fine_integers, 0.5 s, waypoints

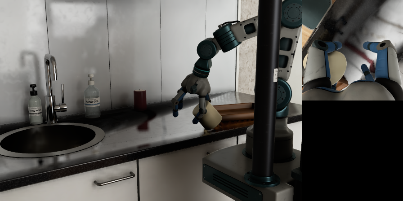R 409 50 965, 33 10 -94, 95 -4 32, 88, tips 0 -54 157, 53 0 157, 0 53 157, -68 0 158. Camera -636 831 1286, 84 -50 -20, -51 -86 -2
40931,4964,96509,21072,20634,4652,8828,0,-5429,15689,5304,0,15711,0,5300,15712,-6755,0,15837

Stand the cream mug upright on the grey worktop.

40884,4992,98225,21106,20621,4676,10429,0,-6278,15811,6077,0,15758,0,6093,15758,-5633,0,15620
